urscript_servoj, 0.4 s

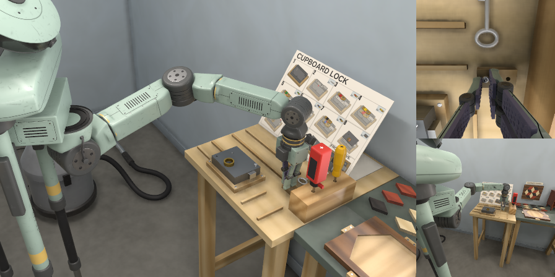R joints -35 104 94 74 75 90 -63, 837 -21 34, 0 0 -100, 42 -91 1, 10. Torso joints 619. Base. Camera 464 -1026 932, 10 81 -58, 99 -12 0
servoj([-0.6187, 1.8143, 1.6462, 1.2895, 1.3145, 1.5621, -1.0991])
rq_move(234)
set_torso([0.619])
set_base([0.000, 0.000, 0.0000])

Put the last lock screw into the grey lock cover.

servoj([-0.6750, 1.8839, 1.5889, 1.3359, 1.2603, 1.6201, -1.1046])
rq_move(238)
